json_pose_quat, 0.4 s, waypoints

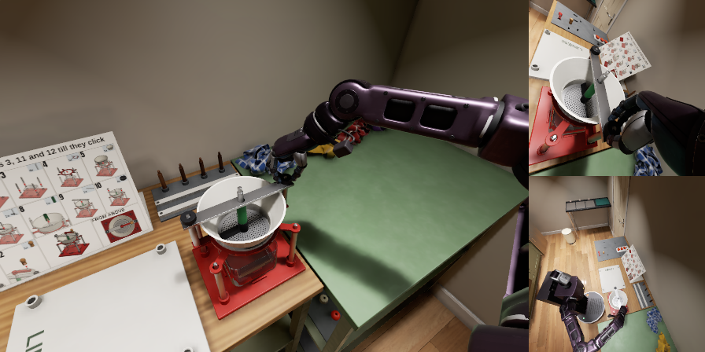R 497 -162 255, 0 1 -100, 44 90 1, 17, tips 8 24 104, 22 53 105, 4 56 105, -8 34 48, -18 34 43. Base. Head -14 41. Camera 133 -24 595, 73 -18 -66, -24 -97 0
{"arm": {"position": [0.497, -0.162, 0.255], "rotation": [0.001, 0.227, 0.974, 0.003], "gripper": 0.017, "thumb": [0.008, 0.024, 0.104], "index": [0.022, 0.053, 0.105], "middle": [0.004, 0.056, 0.105], "ring": [-0.008, 0.034, 0.048], "little": [-0.018, 0.034, 0.043]}, "base": [0.000, 0.000, 0.000], "head": [-0.244, 0.715]}

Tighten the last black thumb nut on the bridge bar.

{"arm": {"position": [0.498, -0.161, 0.255], "rotation": [0.001, 0.226, 0.974, 0.003], "gripper": 0.023, "thumb": [0.008, 0.020, 0.104], "index": [0.022, 0.057, 0.106], "middle": [0.004, 0.060, 0.105], "ring": [-0.007, 0.033, 0.049]}, "base": [0.000, 0.000, 0.001]}
